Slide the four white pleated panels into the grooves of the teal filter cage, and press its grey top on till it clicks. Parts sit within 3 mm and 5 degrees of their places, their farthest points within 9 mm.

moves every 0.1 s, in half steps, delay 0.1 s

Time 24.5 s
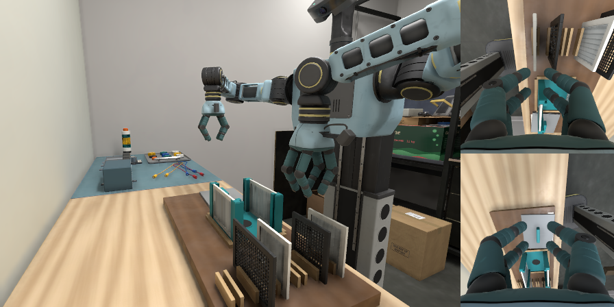C510 R482521467500600500594500534030t519477631i519523631m481523631r481477631e505475540 L541538361499600502409500458019t519518631i519482631m481482631r481518631e601461321

L529526452
L515518476
hold
hold
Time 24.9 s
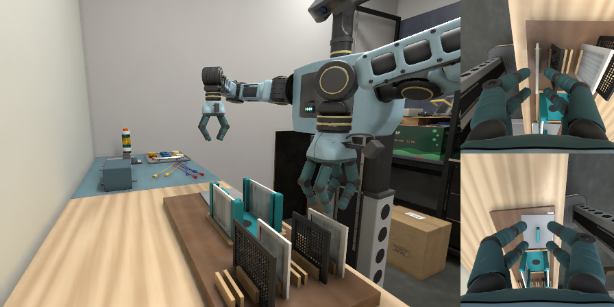C510 R482521467500600500594500534030t519477631i519523631m481523631r481477631e505475540 L546541353500600501409500458019t519518631i519482631m481482631r481518631e611465319

L503500501498500501500
hold
hold
L503514501
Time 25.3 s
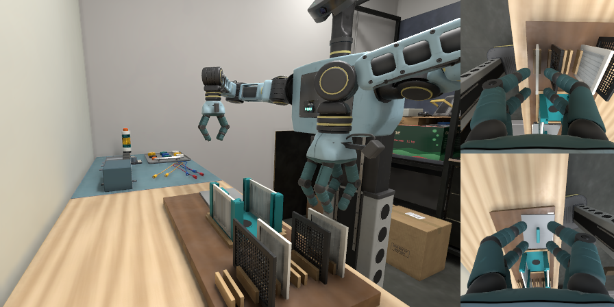C510 R482521467500600500594500534030t519477631i519523631m481523631r481477631e505475540 L546541353500600500409500458019t519518631i519482631m481482631r481518631e611465319

L503528501e494520496
L503538501e496532495
L503538501
L503534501
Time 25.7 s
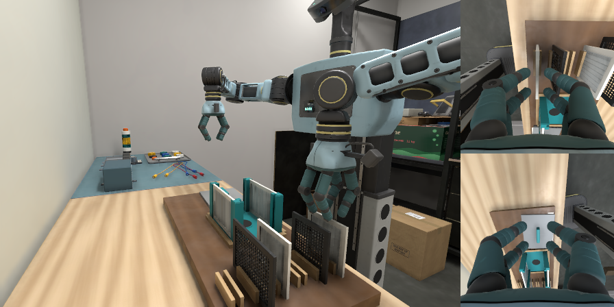C510 R482521467500600500594500534030t519477631i519523631m481523631r481477631e505475540 L546546353500600500409500458019t519518631i519482631m481482631r481518631e611468319

L503526501
L503516501500502500500
hold
hold
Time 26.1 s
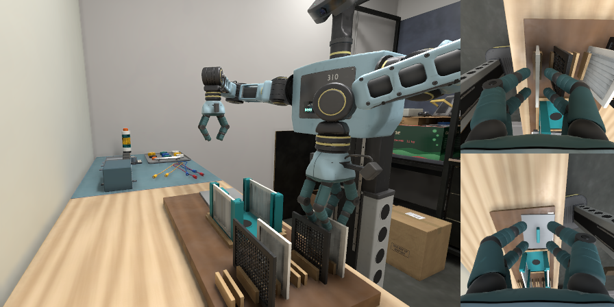C510 R482521467500600500594500534030t519477631i519523631m481523631r481477631e505475540 L546550353500600500409500459019t519518631i519482631m481482631r481518631e610470319

hold
Lt500494500i500505500m500505500r500495500
hold
Lt500494500i500505500m500505500r500495500
Lt500494500i500505500m500505500r500495500
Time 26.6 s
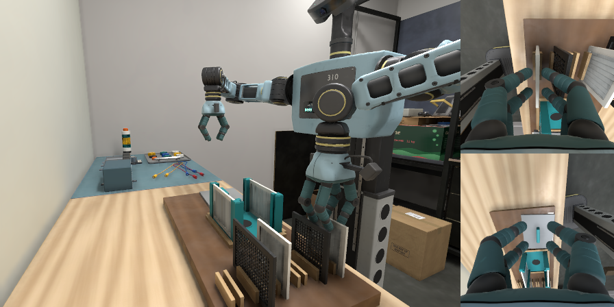C510 R482521467500600500594500534030t519477631i519523631m481523631r481477631e505475540 L546550353500600500409500459011t519513631i519486631m481485631r481515631e610470319

Lt500494500i500505500m500505500r500495500
Lt500494500i500505500m500505500r500495500
Lt500499500i500501500m500505500r500495500
Lt500500499i500500499m500501500r500495500
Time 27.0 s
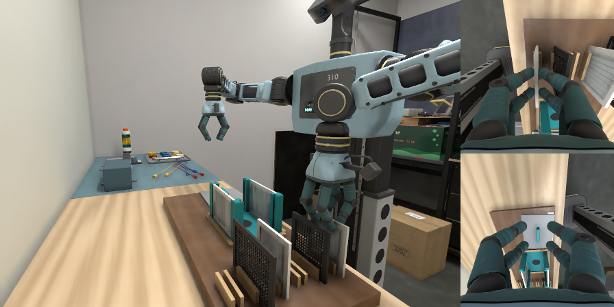C510 R482521467500600500594500534030t519477631i519523631m481523631r481477631e505475540 L546550353500600500409500459003t519508632i519489632m481490632r481510631e610470319

Lt500494497i500508497m500506497r500495497
Lt500488495i500516493m500514493r500487493
Lt500484492i500524488m500523487r500480488
Lt500484492i500524487r500479488
L503498501m500522488r500480489
